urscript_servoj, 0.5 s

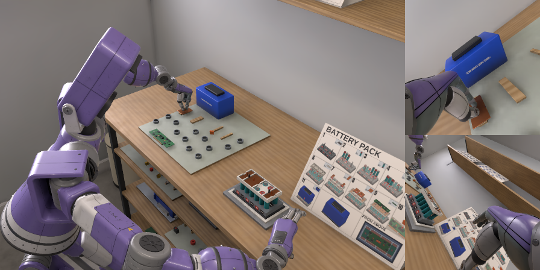R joints 112 54 -110 64 19 47 50, 657 -246 151, 56 48 -68, 21 71 68, 96, tips 15 -12 123, 21 106 124, 4 106 125, -13 107 122. L joints 108 96 -105 75 87 -33 16, 389 678 36, 0 0 -100, -85 -52 0, 0, tips 15 -35 125, 16 -53 126, 6 -43 72, -10 -40 63. Torso joints 436. Base. Camera 367 -1087 1105, 4 82 -57, 100 -8 -3
servoj([1.9538, 0.9473, -1.9252, 1.1098, 0.3285, 0.8203, 0.8780]) # right
rq_move(0) # right
set_thumb([0.015, -0.012, 0.123]) # right
set_index([0.021, 0.106, 0.124]) # right
set_middle([0.004, 0.106, 0.125]) # right
set_ring([-0.013, 0.107, 0.122]) # right
servoj([1.8904, 1.6829, -1.8384, 1.3123, 1.5133, -0.5692, 0.2727]) # left
rq_move(255) # left
set_thumb([0.015, -0.035, 0.125]) # left
set_index([0.016, -0.053, 0.126]) # left
set_middle([0.006, -0.043, 0.072]) # left
set_ring([-0.010, -0.040, 0.063]) # left
set_torso([0.436])
set_base([0.000, 0.000, 0.0000])

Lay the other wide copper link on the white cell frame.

servoj([1.8994, 1.6953, -1.8105, 1.3245, 1.5029, -0.6030, 0.2698]) # left
set_thumb([0.015, -0.040, 0.124]) # left
set_index([0.017, -0.052, 0.125]) # left
set_base([0.000, 0.000, 0.0001])
